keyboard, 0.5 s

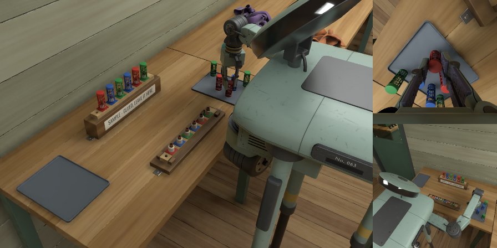R 186 815 1264, 0 100 0, -98 0 -21, 25. Base. Camera 882, 1 63 77, 100 -1 0

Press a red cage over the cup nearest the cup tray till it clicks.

> a16 r49 s26 e3 x9
